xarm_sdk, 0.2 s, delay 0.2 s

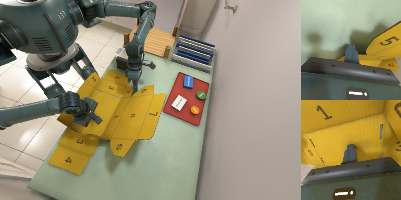R 473 -89 876, 0 25 -97, 43 -87 -23, 0. L 498 150 898, 35 -23 -91, 48 -79 39, 0. Base. Camera 804 -179 1554, -28 44 -85, 72 68 12
right.set_servo_cartesian([473.0, -88.6, 875.8, -166.8, -6.3, 24.9])
right.set_gripper_position(0)
left.set_servo_cartesian([498.3, 150.0, 897.8, 156.9, -9.3, 35.4])
left.set_gripper_position(0)
base.move(0.0, 0.0, 0.0)

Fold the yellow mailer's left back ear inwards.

right.set_servo_cartesian([472.1, -88.6, 864.0, -166.8, -5.7, 24.8])
right.set_gripper_position(2)
left.set_servo_cartesian([457.0, 105.8, 919.4, 148.0, 4.6, 35.8])
left.set_gripper_position(3)
base.move(-0.1, -0.1, 0.0)
